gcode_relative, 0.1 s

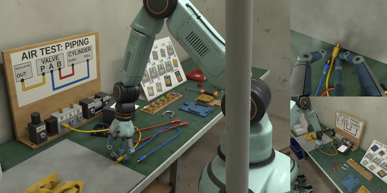R 386 82 14, 1 16 -99, 99 -14 -1, 17, tips 0 -33 146, 8 4 147, -6 3 146. Base. Camera -247 815 676, 53 -75 -40, -81 -58 2

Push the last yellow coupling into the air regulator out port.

G91 G1 X0.5 Y0.0 Z0.9 A0.0 B0.0 C0.0 S9.2
M100 (thumb) 0.0 2.7 -0.1
M100 (index) -2.0 -0.9 0.2
M100 (middle) 2.5 -2.4 -1.0
